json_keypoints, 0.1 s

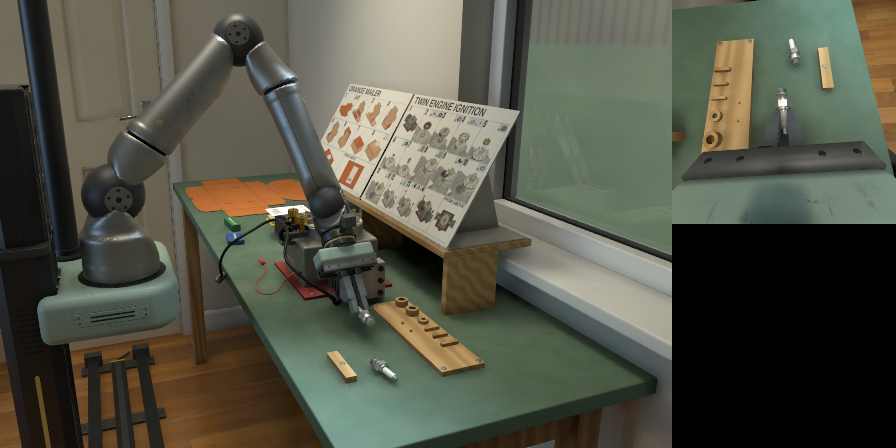R 451 -236 55, 5 -64 -76, -100 -6 -1, 9. Base. Camera 42 -1212 539, 33 90 -29, 94 -35 0
{"arm": {"points": [445.6, -158.3, 146.3, 465.6, -234.8, 54.9, 436.7, -236.4, 54.5]}, "base": [0.0, 0.0, 0.000]}

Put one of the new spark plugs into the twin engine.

{"arm": {"points": [457.6, -162.6, 185.4, 466.6, -217.9, 78.8, 446.7, -216.5, 78.2]}, "base": [0.0, 0.1, 0.000]}
